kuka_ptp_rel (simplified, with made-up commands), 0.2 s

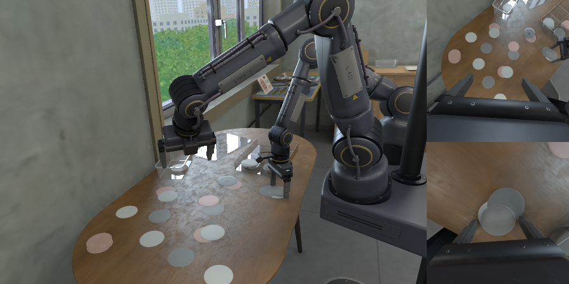R joints -26 68 3 102 -48 28 14, 384 28 766, 0 0 -100, 87 -50 0, 94. L joints 17 10 -36 95 28 61 -98, 394 478 1065, 44 -27 -86, -53 -85 0, 110. Torso joints 548. Base. Camera -167 956 1398, 65 -67 -37, -73 -68 -6

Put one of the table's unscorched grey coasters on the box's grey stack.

R: PTP_REL {A1 -0.14, A2 0.65, A3 -0.34, A4 -0.21, A5 -0.21, A6 -0.51, A7 0.28}
